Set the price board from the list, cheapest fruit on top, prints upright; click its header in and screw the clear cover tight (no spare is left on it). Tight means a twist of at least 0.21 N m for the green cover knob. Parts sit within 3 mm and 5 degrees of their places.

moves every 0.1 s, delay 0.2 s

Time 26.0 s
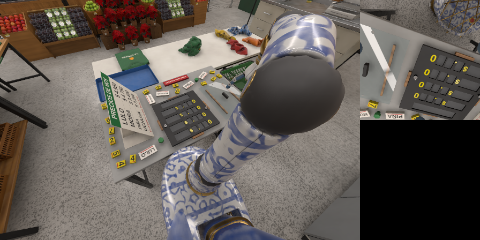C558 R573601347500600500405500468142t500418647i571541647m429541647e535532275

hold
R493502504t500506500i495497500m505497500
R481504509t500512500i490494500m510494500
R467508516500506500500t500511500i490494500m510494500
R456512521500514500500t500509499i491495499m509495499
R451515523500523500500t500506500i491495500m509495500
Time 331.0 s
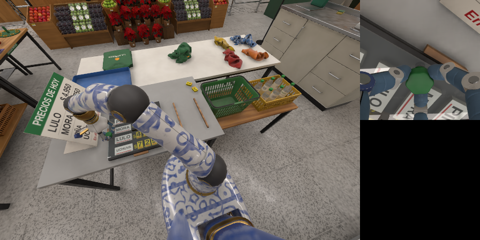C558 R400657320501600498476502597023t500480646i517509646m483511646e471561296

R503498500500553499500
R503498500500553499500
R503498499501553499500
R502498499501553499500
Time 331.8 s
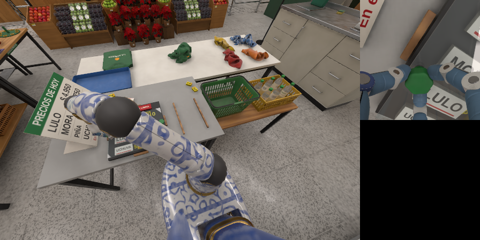C558 R401657321500600498597500525024t500479646i516509646m482510646e467562286

hold
hold
R501499500500500500500
hold
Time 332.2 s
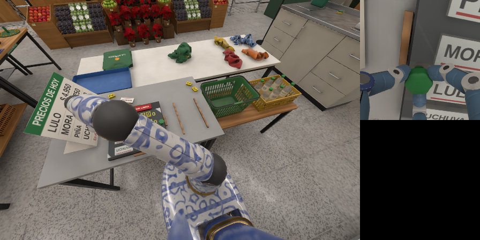C558 R401657321500600498600499497024t500479646i516509645m482510646e466562284

hold
Ri482491490m520485487
R500499500500500500500
hold
hold
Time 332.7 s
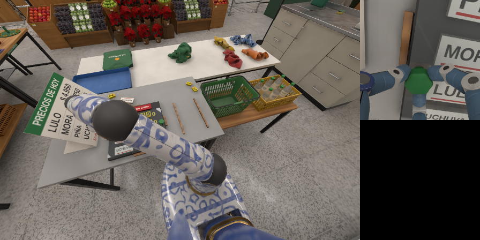C558 R400657321500600498600500496023t500479646i516509645m482509647e466562284

hold
R501498499500498500500t500512495i487493494m515490492
R501497498500495499500t500504498i496498498m505497498
R501498498500489499500t500499500i501500500m499500500
R501498499500480500500t500499500i501501500m499501500
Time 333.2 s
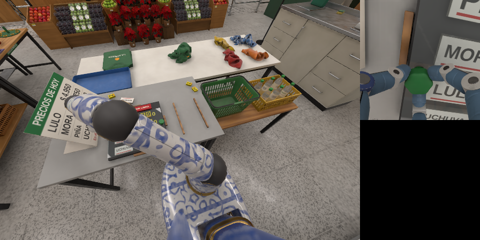C558 R401657321500600498600500498024t500479646i516509646m481509647e466562284

R501498499500464501500t500499500i501501500m499501500
R501499500499451501500t500499499i501501499m498502499
R501500500499445501500t500495499i506503499m494504499
R500500500500444501500t500494500i507503500m495504500
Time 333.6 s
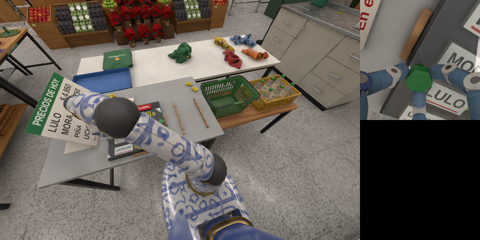C558 R401657321501600498593500537029t500476647i518512646m480510647e467562286

R500500500500443501500t500494500i508503500
R500500500500443501500t500499501i503501501
R500499500500443501500t500501500
R501499500500444501500
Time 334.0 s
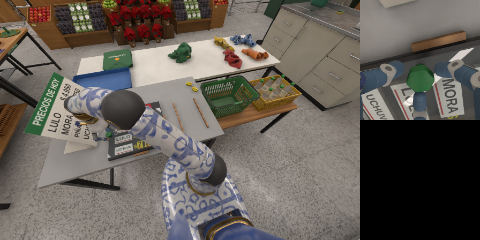C558 R401657320500600498536502593043t500469646i526515646m475514647e469561291

R501500500499444500500
R500500500499443500500
R500500500500443501500
R500500500500444501500
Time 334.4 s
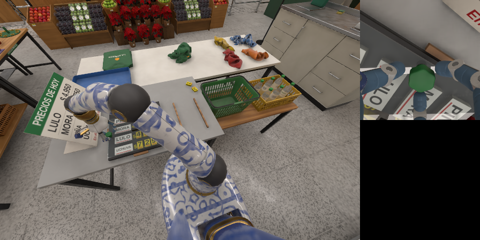C558 R401657320500600498455502589042t500471646i526515647m475514647e471560296

R500500500500444500500
R500500501499443500500
R500500500499443501500
R500500500500444501500
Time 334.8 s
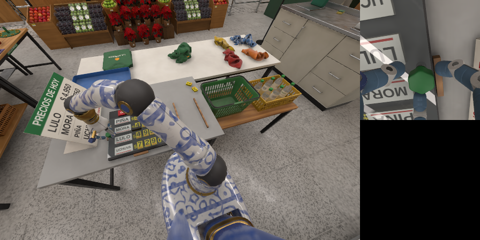C558 R401657320500600498404501527042t500471646i525515647m475514647e473561301

R500500500500444501500
R500500500500443500500
R500500500500443500500
R500500500499444501500
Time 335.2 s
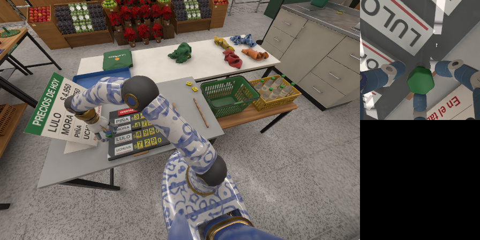C558 R401657320500600497415498447042t500471646i525515647m475514647e475563307

R500500500499444501500
R500500500500443501500
R500500500500443501500
R500500500500444501500
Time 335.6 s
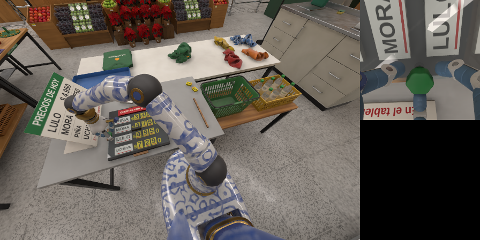C558 R401657320501600497482497402042t500471646i525515647m475514647e477566312

R501500500500444500500
R500500500500447500500
R500500500500466500500
hold
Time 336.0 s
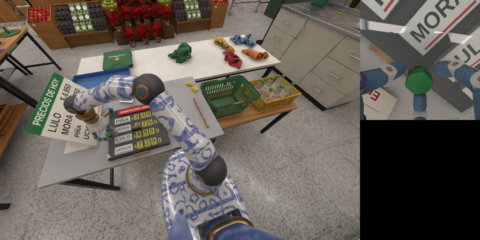C558 R401656320501600497561497420042t500471646i525515647m475514647e478569317

hold
hold
R500500500500502500500t500502500i498499500m502499500
R500500500500504500500t500508500i493496500m507496500
